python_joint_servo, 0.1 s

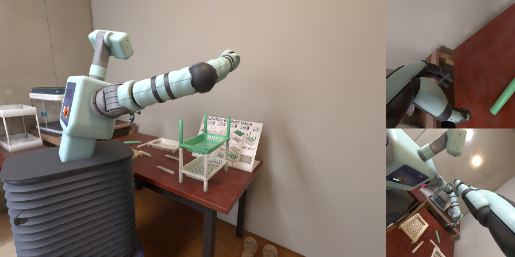R joints 104 83 -66 86 -49 117 65, 457 -221 1097, -24 43 -87, -40 77 49, 25, tips 47 87 62, 22 120 82, 4 129 86. L joints 18 91 -16 110 80 -105 114, 444 542 781, -26 16 -95, -57 -82 2, 54, tips 13 -6 105, 20 -73 105, 5 -73 105. Torso joints 133. Base. Camera -107 -921 1109, 62 75 -24, 77 -64 2
right.servo_j([1.817, 1.445, -1.157, 1.494, -0.862, 2.036, 1.141])
right.gripper.move(0.025)
right.move_thumb(0.047, 0.087, 0.062)
right.move_index(0.022, 0.120, 0.082)
right.move_middle(0.004, 0.129, 0.086)
left.servo_j([0.320, 1.597, -0.281, 1.915, 1.403, -1.829, 1.982])
left.gripper.move(0.054)
left.move_thumb(0.013, -0.006, 0.105)
left.move_index(0.020, -0.073, 0.105)
left.move_middle(0.005, -0.073, 0.105)
torso.move(0.133)
base.move(0.000, 0.000, 0.000)

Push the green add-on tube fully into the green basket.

right.servo_j([1.821, 1.451, -1.154, 1.510, -0.853, 2.021, 1.157])
right.move_thumb(0.047, 0.087, 0.063)
right.move_middle(0.004, 0.130, 0.085)
left.servo_j([0.301, 1.608, -0.272, 1.918, 1.400, -1.809, 1.979])
left.gripper.move(0.055)
left.move_middle(0.005, -0.072, 0.105)
base.move(-0.020, 0.024, -0.043)
